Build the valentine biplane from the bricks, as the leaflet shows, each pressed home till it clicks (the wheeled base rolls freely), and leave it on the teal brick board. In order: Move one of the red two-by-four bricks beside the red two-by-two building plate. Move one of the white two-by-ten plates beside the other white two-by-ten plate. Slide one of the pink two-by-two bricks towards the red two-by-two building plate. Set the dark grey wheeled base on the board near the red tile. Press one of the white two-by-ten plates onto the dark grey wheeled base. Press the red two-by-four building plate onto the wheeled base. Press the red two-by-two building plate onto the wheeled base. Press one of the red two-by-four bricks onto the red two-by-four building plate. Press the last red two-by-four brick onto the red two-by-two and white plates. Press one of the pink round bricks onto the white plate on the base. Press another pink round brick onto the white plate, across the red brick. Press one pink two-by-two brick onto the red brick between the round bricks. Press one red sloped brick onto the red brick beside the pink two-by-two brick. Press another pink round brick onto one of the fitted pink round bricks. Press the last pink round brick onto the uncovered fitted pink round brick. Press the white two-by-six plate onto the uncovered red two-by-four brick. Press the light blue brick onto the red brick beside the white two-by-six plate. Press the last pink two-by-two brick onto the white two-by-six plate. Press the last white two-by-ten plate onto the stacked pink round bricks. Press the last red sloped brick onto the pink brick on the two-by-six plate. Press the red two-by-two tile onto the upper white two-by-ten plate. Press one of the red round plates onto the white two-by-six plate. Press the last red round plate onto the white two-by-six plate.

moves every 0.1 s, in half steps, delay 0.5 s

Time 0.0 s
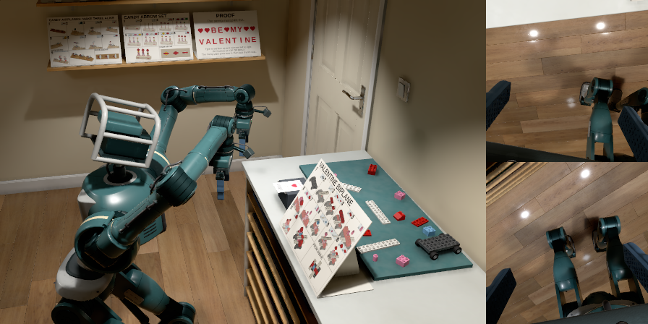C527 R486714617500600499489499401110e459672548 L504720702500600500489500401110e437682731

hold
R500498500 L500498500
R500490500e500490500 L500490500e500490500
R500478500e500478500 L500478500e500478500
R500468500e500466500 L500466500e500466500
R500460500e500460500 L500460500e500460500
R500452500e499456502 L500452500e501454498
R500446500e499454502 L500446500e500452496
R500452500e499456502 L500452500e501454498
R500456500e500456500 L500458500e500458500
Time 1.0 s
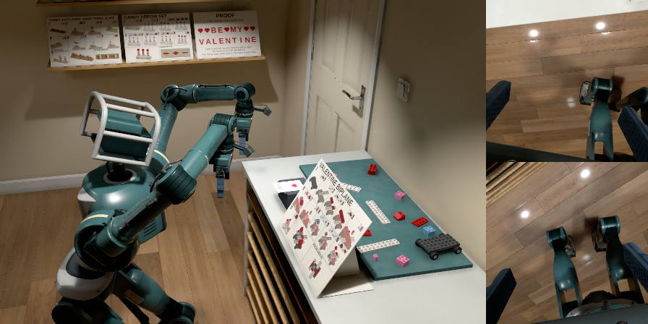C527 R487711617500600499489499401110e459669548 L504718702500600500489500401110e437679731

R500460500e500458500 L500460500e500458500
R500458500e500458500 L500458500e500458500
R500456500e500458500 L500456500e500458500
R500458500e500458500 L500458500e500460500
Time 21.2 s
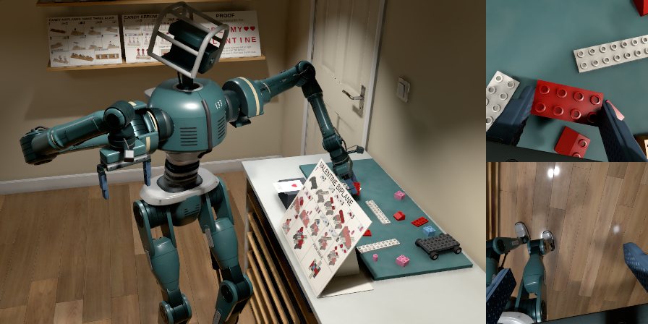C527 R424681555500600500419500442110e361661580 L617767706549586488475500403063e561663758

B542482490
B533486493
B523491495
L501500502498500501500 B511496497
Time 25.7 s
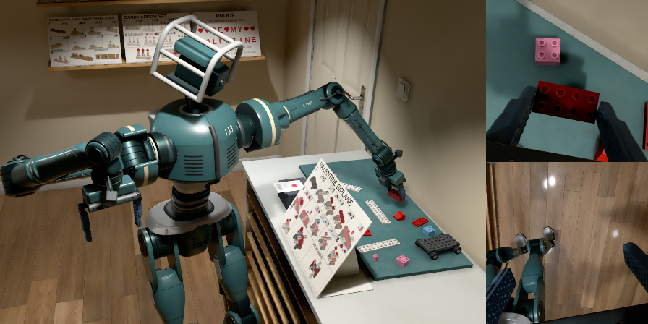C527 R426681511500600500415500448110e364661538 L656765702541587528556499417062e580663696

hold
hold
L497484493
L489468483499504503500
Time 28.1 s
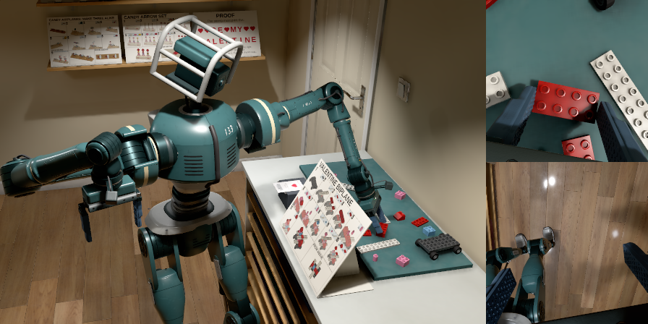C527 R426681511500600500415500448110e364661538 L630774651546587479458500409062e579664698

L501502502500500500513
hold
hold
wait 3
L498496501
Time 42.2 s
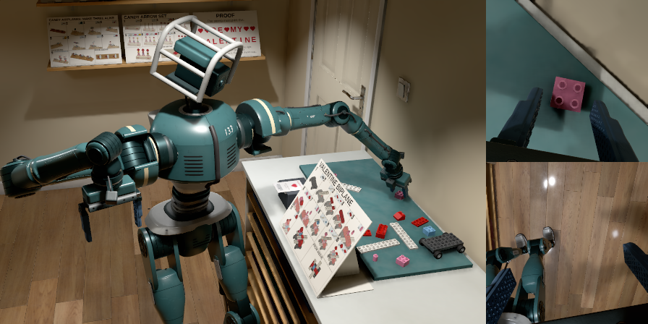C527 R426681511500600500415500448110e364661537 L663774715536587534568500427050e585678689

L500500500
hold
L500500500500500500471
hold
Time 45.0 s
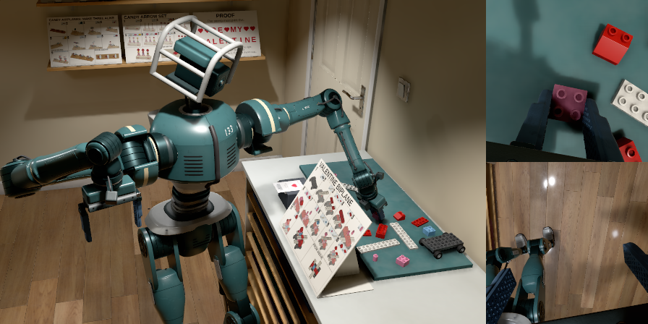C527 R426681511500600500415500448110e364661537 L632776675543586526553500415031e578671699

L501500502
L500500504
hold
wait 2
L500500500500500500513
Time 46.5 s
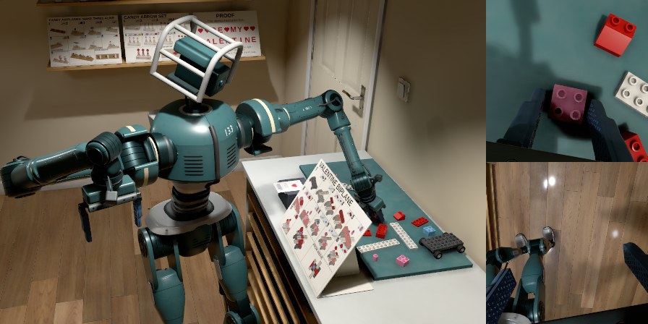C527 R426681511500600500415500448110e364661537 L631777674543586526552500415044e579672698

L555464425499508503500
L568490416499510503500
L572506414498510501500
L572510414498512501500
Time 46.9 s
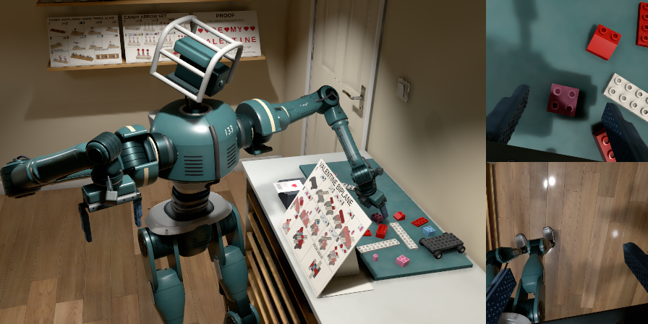C527 R426681511500600500415500448110e364661537 L630767672543586526553500415080e575668703

L570512415499512503500
L572512414499512503500
L569512418498512501500e535526412
L564512425498512501500
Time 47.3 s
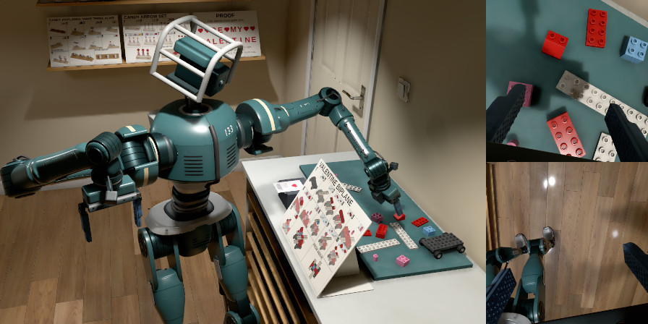C527 R426681511500600500415500448110e364661537 L640758659542587524548500412082e579671698

L555512435498510501500
L539518457
L524516475
L511508490499502498500
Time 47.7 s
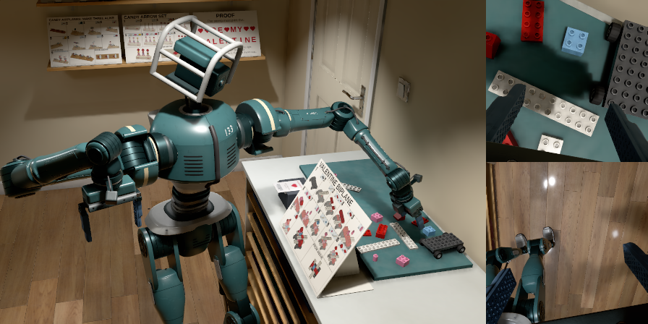C527 R426681511500600500415500448110e364661537 L655761641542589519541501409082e589678681

hold
hold
hold
L508504503
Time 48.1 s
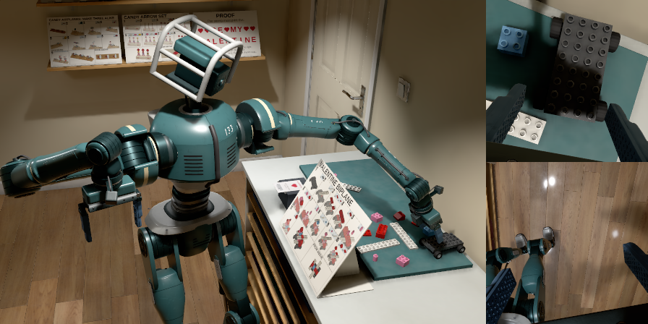C527 R426681511500600500415500448110e364661538 L667764627542589516535500406082e593683665

L516506506
L520514508
L522522509
L521532507
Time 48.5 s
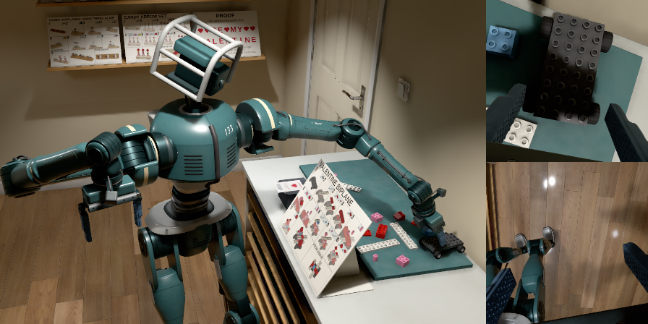C527 R426681511500600500415500448110e364661538 L668765626543589515534500406082e593684663

L520536506
L513530505
L509520505
L505510502
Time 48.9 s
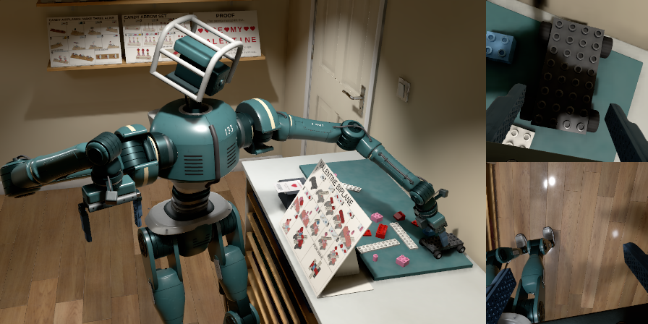C527 R426681511500600500415500448110e364661538 L671766627543589515534500406082e593686660

L503504501
hold
hold
L500500500500500500471
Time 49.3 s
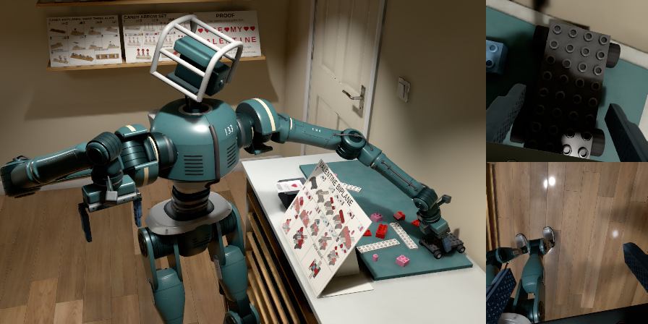C527 R426681511500600500415500448110e364661538 L675773628543589515534500406082e593691654

hold
hold
hold
hold
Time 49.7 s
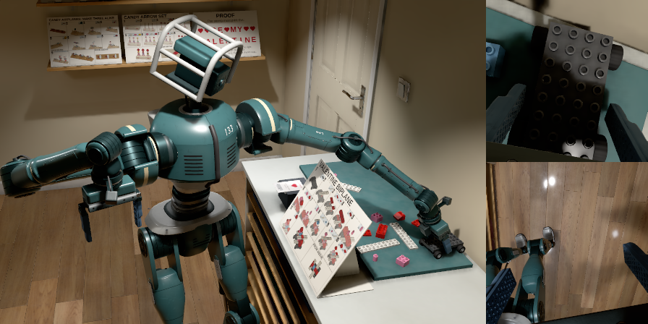C527 R426681511500600500415500448110e364661538 L675774628543589515534500406082e592692652

hold
hold
hold
L500478500
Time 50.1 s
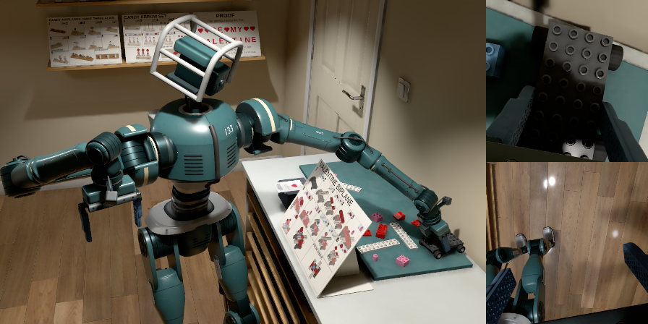C527 R426681511500600500415500448110e364661538 L675774628543589515534500406064e592692652

L498456505
L489440528500502500500
L476442552500508500500
L464458573500518500500
L457480585500526500500
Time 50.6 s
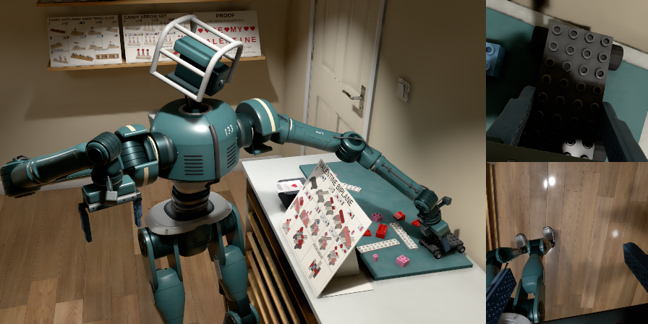C527 R426681511500600500415500448110e364661538 L675774628543589515534500406063e592692652

L453496592500534500500
L453500592500540500500
L453502592501542502500
L453502592501542502500e451464577
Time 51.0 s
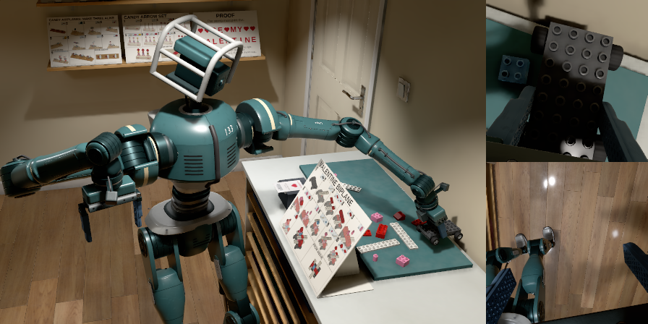C527 R426681511500600500415500448110e364661537 L672763636544589513530500405063e593684665

L453502592500542500500e449468569
L452502590500540500500e447472561
L452500590500540500500e447482557
L453500592500542500500e435506563
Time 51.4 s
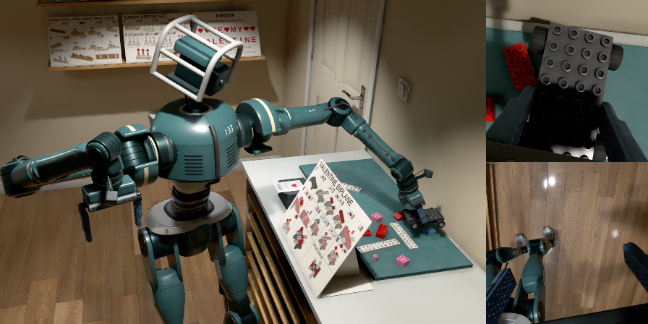C527 R426681511500600500415500448110e364661537 L662761654546589502504500400063e585675688

L453500592500542500500e429528563
L451504591500542500500
L449510587500540500500
L451518583502534499500
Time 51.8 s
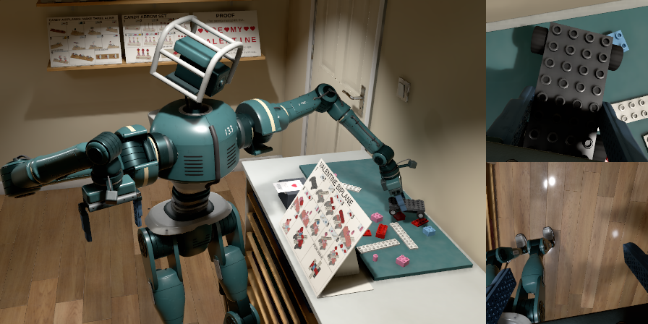C527 R426681511500600500415500448110e364661537 L652762674544589488475500403063e575668703

L463534567502524499500
L476550547500514500500
L489550523500506500500
L497540508
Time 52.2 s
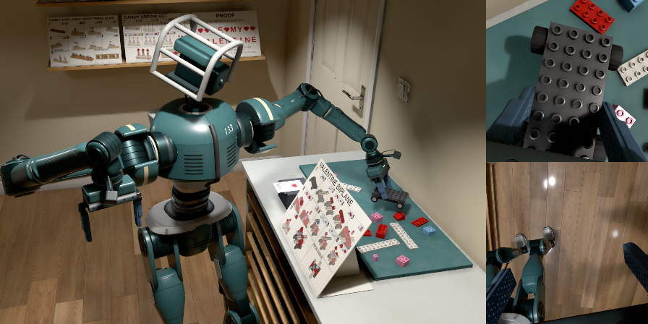C527 R426681511500600500415500448110e364661538 L642762693539589476448499415063e560672716

L500522500
L500510500
hold
L500506500
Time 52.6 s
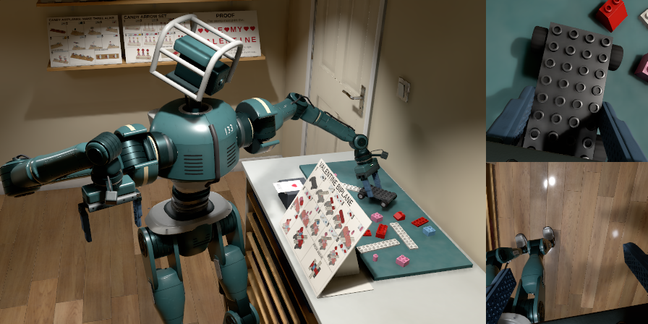C527 R426681511500600500415500448110e364661538 L635770706535589470435499424063e551683720

hold
hold
hold
L500500500
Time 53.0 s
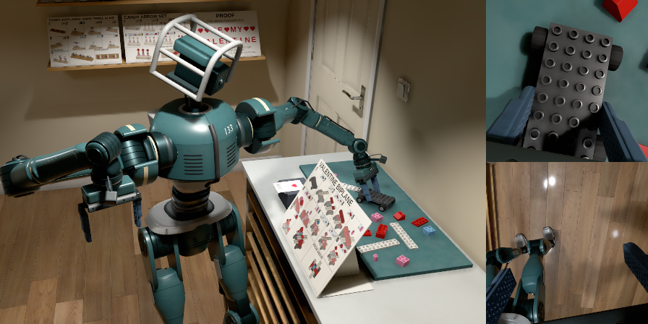C527 R425681511500600500415500448110e364661538 L635774706534589470435500424063e552687719

hold
hold
hold
hold
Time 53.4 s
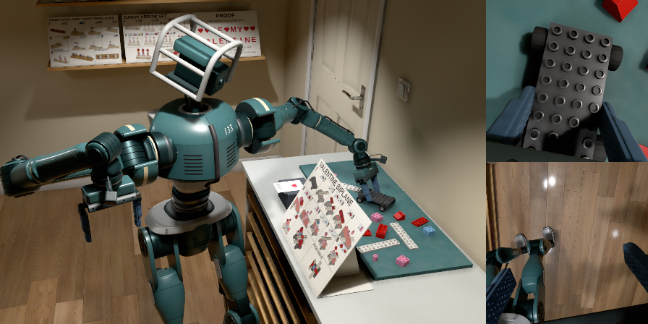C527 R425681511500600500415500448110e364661538 L635774706534589470435500424063e552687719

hold
hold
hold
L500500500500500500513
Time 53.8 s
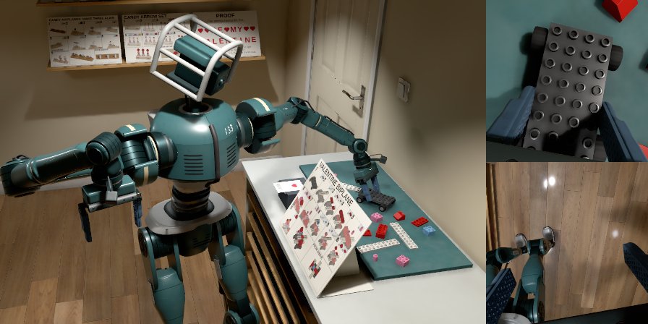C527 R426681511500600500415500448110e364661538 L635774706534589470435500424063e551687719

hold
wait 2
L500496500
L495482504
L493466503
